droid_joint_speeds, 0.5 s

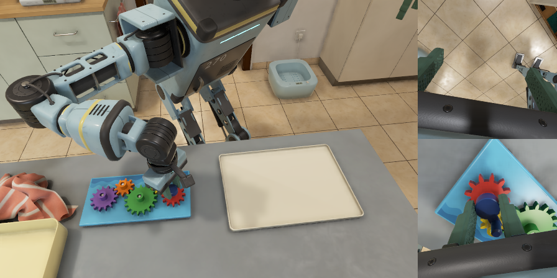R joints 124 92 -98 127 -92 86 -163, 361 -430 58, 0 1 -100, 31 -95 -1, 30. L joints 14 113 24 84 111 -98 4, 442 562 264, 0 0 -100, 0 -100 0, 110. Torso joints 359. Base. Camera 711 -571 673, -52 41 -75, 65 76 -3

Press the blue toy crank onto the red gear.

[-0.07, -0.01, -0.04, -0.02, -0.06, -0.09, 0.00, 0.99, -0.01, 0.01, 0.00, 0.00, 0.01, 0.01, 0.00, 0.00, 0.000, 0.000, 0.000, 0.000]
